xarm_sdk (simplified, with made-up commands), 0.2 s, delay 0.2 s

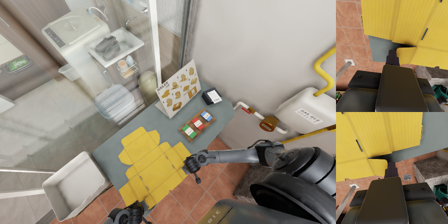R 181 -187 919, 0 -1 -100, -1 -100 1, 0. L 183 181 918, 0 1 -100, 0 -100 -1, 0. Base. Camera 210 -38 1895, 36 -27 -89, -61 -79 0
right.set_servo_cartesian([180.8, -186.5, 918.6, 179.2, 0.0, -0.5])
right.set_gripper_position(0)
left.set_servo_cartesian([182.9, 181.0, 918.2, -179.2, 0.2, -0.3])
left.set_gripper_position(0)
base.move(0.0, 0.0, 0.0)

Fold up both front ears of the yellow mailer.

right.set_servo_cartesian([181.2, -151.0, 941.2, 179.8, -0.1, -0.7])
left.set_servo_cartesian([182.2, 144.9, 941.0, -179.9, 0.2, -0.5])
left.set_gripper_position(3)
